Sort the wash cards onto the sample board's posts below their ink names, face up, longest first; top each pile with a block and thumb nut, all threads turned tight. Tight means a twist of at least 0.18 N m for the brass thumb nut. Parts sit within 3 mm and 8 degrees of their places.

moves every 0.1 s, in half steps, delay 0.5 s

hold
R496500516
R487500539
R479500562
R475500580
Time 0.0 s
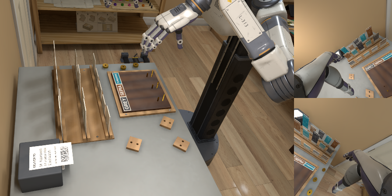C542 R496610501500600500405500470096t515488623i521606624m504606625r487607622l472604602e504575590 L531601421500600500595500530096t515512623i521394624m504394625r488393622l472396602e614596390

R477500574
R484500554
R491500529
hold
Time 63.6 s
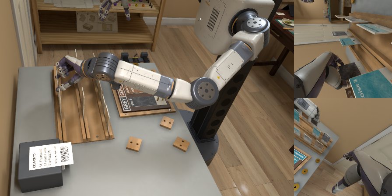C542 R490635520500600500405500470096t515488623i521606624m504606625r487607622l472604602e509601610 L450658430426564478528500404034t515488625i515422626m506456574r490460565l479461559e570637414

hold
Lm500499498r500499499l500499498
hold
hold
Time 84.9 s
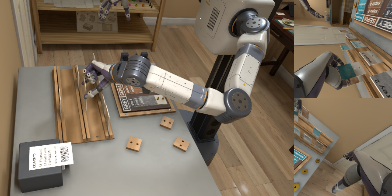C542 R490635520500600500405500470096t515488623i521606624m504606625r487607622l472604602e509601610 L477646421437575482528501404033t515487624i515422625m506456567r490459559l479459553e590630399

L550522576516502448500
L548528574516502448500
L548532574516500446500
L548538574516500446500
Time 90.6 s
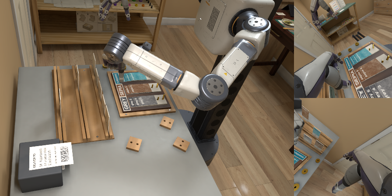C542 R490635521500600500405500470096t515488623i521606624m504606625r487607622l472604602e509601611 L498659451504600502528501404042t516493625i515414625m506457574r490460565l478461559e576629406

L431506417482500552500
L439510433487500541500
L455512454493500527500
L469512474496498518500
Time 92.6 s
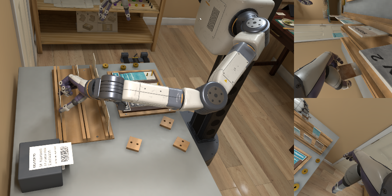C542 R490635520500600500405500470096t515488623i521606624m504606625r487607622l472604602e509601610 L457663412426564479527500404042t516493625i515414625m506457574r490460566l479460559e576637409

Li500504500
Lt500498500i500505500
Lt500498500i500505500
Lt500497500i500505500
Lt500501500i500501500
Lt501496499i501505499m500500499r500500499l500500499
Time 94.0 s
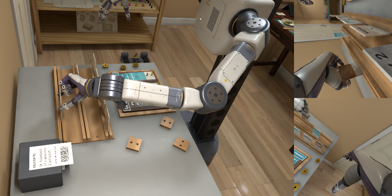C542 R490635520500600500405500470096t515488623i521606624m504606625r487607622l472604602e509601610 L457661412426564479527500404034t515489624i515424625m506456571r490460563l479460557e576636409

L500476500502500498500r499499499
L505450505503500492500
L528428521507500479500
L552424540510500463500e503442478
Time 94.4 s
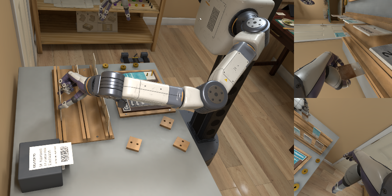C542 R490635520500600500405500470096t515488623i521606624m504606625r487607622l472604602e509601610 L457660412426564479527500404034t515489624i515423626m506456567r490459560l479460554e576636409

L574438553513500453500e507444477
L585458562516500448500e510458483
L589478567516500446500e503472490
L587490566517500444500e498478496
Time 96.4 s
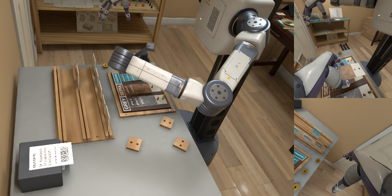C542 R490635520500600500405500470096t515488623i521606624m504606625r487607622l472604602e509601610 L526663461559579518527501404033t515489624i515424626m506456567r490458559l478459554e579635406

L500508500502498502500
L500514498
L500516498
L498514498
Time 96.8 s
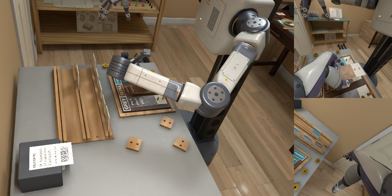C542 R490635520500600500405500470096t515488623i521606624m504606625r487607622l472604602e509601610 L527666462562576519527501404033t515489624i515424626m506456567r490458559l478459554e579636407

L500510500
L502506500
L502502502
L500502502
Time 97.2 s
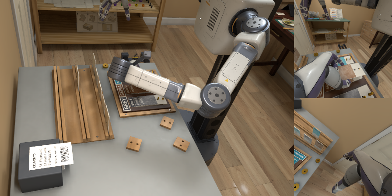C542 R490635520500600500405500470096t515488623i521606624m504606625r487607622l472604602e509601610 L527668461561577520528502404033t515489624i515424626m506456567r490458559l478459554e579637407

L498504502
L498504500
L500502498
Le503492494
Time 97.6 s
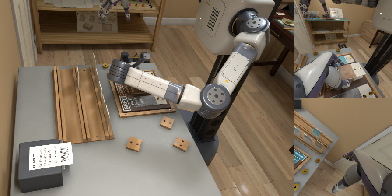C542 R490635520500600500405500470096t515488623i521606624m504606625r487607622l472604602e509601610 L527669462561577520528502404033t515489624i515424626m506456567r490458559l478459554e580638408

hold
hold
L498514500502500498500
L498528500503500494500
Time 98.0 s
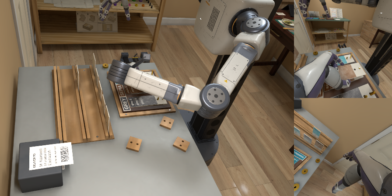C542 R490635520500600500405500470096t515488623i521606624m504606625r487607622l472604602e509601610 L527670462561577520528502404034t515489624i515424626m506456567r490458559l478459554e579638408

L498532500503500492500
L498526500501500494500
L500516500
hold
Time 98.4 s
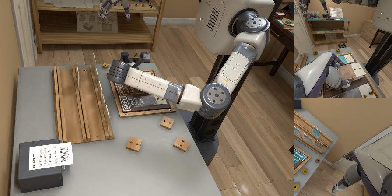C542 R490635521500600500405500470096t515488623i521606624m504606625r487607622l472604602e509601610 L527670461561577520528502404033t515488624i515423626m506456567r490458559l478459554e580637407

hold
hold
Lt499497500i500503500
L498498500t499500500i500501500
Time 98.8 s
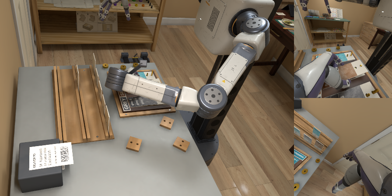C542 R490635520500600500405500470096t515488623i521606624m504606625r487607622l472604602e509601610 L527676462565573521528502404034t516489625i515424626m506456567r490458559l478459554e579640409

L498486500t500502500i500498500
L498472500t500504500i500496500
L500468500t500506500i500490500m500500502r500501502l500500501
L500474500t500503500i500492500m500500504r500500502l500500502
L500486500t500499500i500496500m500500505r500500503
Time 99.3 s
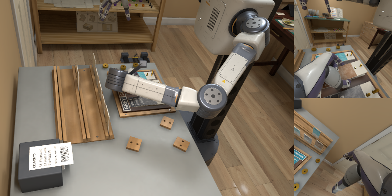C542 R490635520500600500405500470096t515488623i521606624m504606625r487607622l472604602e509601610 L527676461564574521528502404034t515489625i515423626m506456567r490458559l478459554e579640409

Lt500498500m500500504r500500502l500500502
Lm500500503r500500502
L500500500r500500502l500500502
L500498502m500500501r500500502
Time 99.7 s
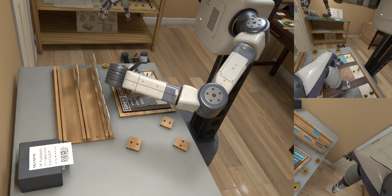C542 R490635520500600500405500470096t515488623i521606624m504606625r487607622l472604602e509601610 L527670461564574521528502404044t515494625i515414626m506457569r490459561l478459555e578638409

L491486505497500512500
L479472512493500525500r500501501l501501501
L463466522487498543500
L450470530481498556500r500501501
L444474532480500566500l500501501e501478490
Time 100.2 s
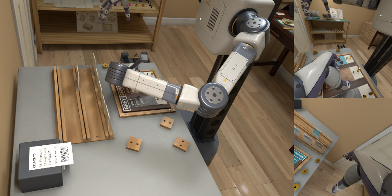C542 R490635520500600500405500470096t515488623i521606624m504606625r487607622l472604602e509601610 L527670462565574521528502404042t515492625i515414626m506457574r490459564l478459558e578638408

L446480532480500568500e505482489
L448486530480498568500e509488489
L448492528478498566500
L448494528478500568500l501500500
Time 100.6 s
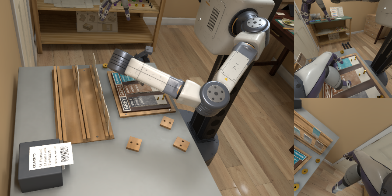C542 R490635520500600500405500470096t515488623i521606624m504606625r487607622l472604602e509601610 L519664465541590514529502404042t515492625i515414626m506457574r490460566l479460559e578635407

L446498530480500568500
L444502530480498568500
L442506530480498566500
L444508528481500560500
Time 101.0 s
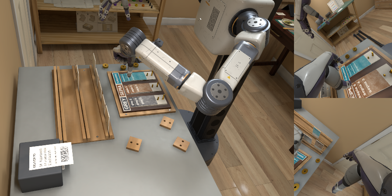C542 R490635520500600500405500470096t515488623i521606624m504606625r487607622l472604602e509601610 L505661471494600499528501404042t515492625i515414626m506457574r490460566l478461560e579632405

L449510522484500550500
L460512513490500537500
L471514507493500525500
L486510500
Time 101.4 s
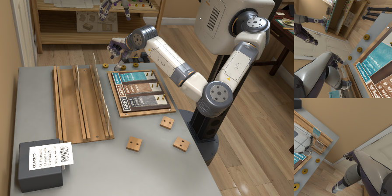C542 R490635520500600500405500470096t515488623i521606624m504606625r487607622l472604602e509601610 L492661477449585485528501404042t515492625i515414626m506457574r490460566l479461560e580636406

L496506500
hold
hold
L488510497
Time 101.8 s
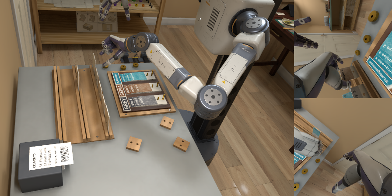C542 R490635521500600500405500470096t515488623i521606624m504606625r487607622l472604602e509601610 L483661480428567479528501404042t515492625i515414626m506457574r490460566l479461560e579641409

L479520493
L475524493
L476522495
L482516496
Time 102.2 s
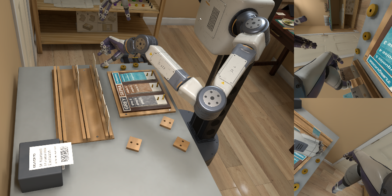C542 R490635520500600500405500470096t515488623i521606624m504606625r487607622l472604602e509601610 L482662480426564479528500404042t515492625i515414626m506457574r490460566l479461560e580643410

L488510497
hold
L498502498
hold
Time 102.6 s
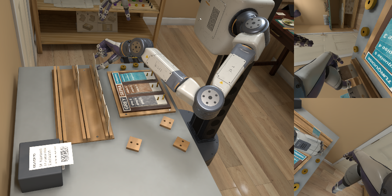C542 R490635520500600500405500470096t515488623i521606624m504606625r487607622l472604602e509601610 L477667479426564479528500404042t515492625i515414626m506457574r490460566l479461560e578644412

L500500500
Lt500496500i500502500
hold
hold
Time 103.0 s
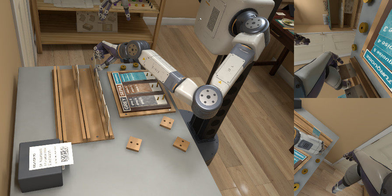C542 R490635520500600500405500470096t515488623i521606624m504606625r487607622l472604602e509601610 L475668478426564479528500404042t515492625i515414626m506457574r490460566l479461560e578644412

Lt500497500i500503500
Lt500497500
Lt500497500i500503500
Lt500497500i500504500
Lt500497500
Lt500499500i500500499
Lt500495499i500504499m500500499r500500499l500500499
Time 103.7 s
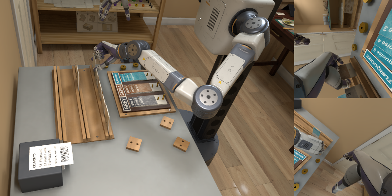C542 R490635520500600500405500470096t515488623i521606624m504606625r487607622l472604602e509601610 L475668478426564479528500404036t515488625i515417626m506457574r490460566l479461560e578644412

L500498500i500505499m500500497r500500497l500500497
L500492500t500494500i500506500
L500484500t500494500m500500497r500500497l501500497
L500484500i501506500m500500497r500500497
L500488500m500500497l501499498
Lm500500497r500499498
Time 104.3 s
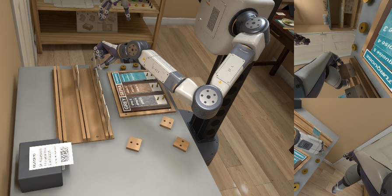C542 R490635520500600500405500470096t515488623i521606624m504606625r487607622l472604602e509601610 L475668478426564479528500404033t515485625i515419625m506457574r490460566l479461559e578644412

hold
Lm500499499r500499498l500499499
hold
L500496500
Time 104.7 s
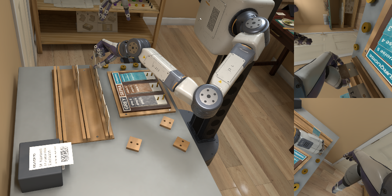C542 R490635520500600500405500470096t515488623i521606624m504606625r487607622l472604602e509601610 L475665478426564479528500404032t515485625i515420625m506457569r490460561l479461556e577643412

L500480498500500498500
L504462496501500492500
L523452491507500479500
L546454485512500465500
L561468481513500455500
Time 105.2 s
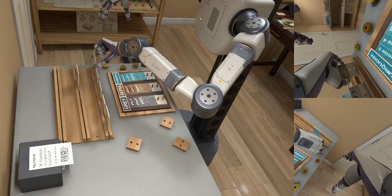C542 R490635520500600500405500470096t515488623i521606624m504606625r487607622l472604602e509601610 L475665478426564479528500404032t515485625i515420626m506456567r490459559l479459554e577643412

L567482480516500451500
L567494480516500450500
L565498479516500450500
L561502479516500450500
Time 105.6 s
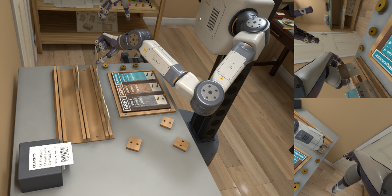C542 R490635521500600500405500470096t515488623i521606624m504606625r487607622l472604602e509601610 L479658477433572481528500404032t515485625i515420626m506456567r490459559l479459554e576638410

L559506479516500448500
L557510478516500448500
L557514480516500450500
L559516481516500450500
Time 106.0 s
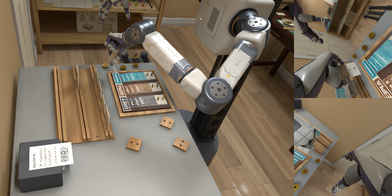C542 R490635520500600500405500470096t515488623i521606624m504606625r487607622l472604602e509601610 L495655473465593491528501404032t515485625i515420626m506456567r490459559l479459554e578630405

L561518479516500448500
L561522479514500449500e515506494
L563528479514500451500e519508492
L557528480513500457500
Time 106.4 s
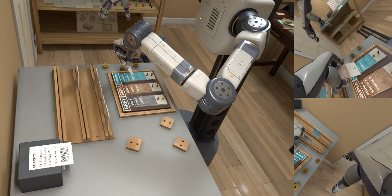C542 R490635521500600500405500470096t515488623i521606624m504606625r487607622l472604602e509601611 L509657469500600502529502404032t515485625i515420626m506456567r490459559l479459554e580629404

L550528484510500465500
L536526488507500475500
L523522493504500482500
L508512497
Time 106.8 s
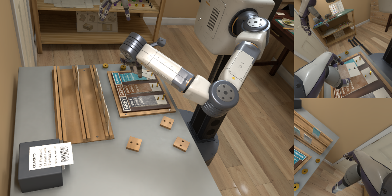C542 R490635520500600500405500470096t515488623i521606624m504606625r487607622l472604602e509601611 L521660465532594511529501404032t515485625i515420626m506456567r490459559l479459554e582631403

hold
L500500500500500500500
hold
L500502500
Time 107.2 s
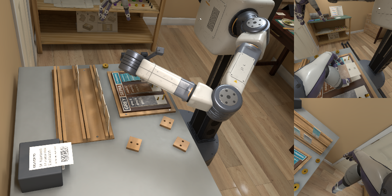C542 R490635520500600500405500470096t515488623i521606624m504606625r487607622l472604602e509601610 L531665462552584517530501404032t515485625i515420626m506456567r490459559l479459554e586633402

L500506502500500498500
L500512502500502496500
L500514500t502494499r500499500
L498514498
L500510498
L502506500
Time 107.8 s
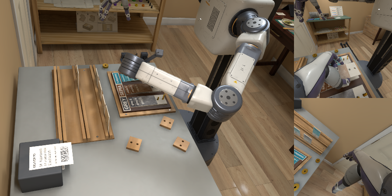C542 R490635520500600500405500470096t515488623i521606624m504606625r487607622l472604602e509601610 L532667462554582518530501405032t515485625i515420626m506456567r490459559l479459554e586634402

L502502502
L498502504t499494500
L498504502
L500504498
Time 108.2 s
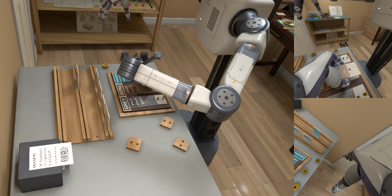C542 R490635520500600500405500470096t515488623i521606624m504606625r487607622l472604602e509601610 L532669462556581517529501404032t516485624i515420626m506456567r490458559l479459554e586636403

hold
hold
hold
L498512500500500496500
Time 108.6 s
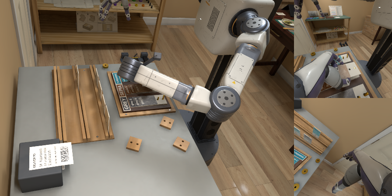C542 R490635520500600500405500470096t515488623i521606624m504606625r487607622l472604602e509601610 L532670463556581517529501404032t516485624i515420626m506456567r490458559l479459554e586636403

L498524500503500492500
L498528500503500490500
L498522500503500492500
L500512500
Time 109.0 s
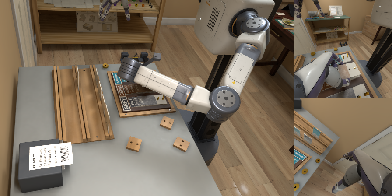C542 R490635520500600500405500470096t515488623i521606624m504606625r487607622l472604602e509601610 L532670462556581517529501404032t515485625i515420626m506456567r490458559l479459554e586636403

hold
L500500500
hold
Lt500496500i500505500
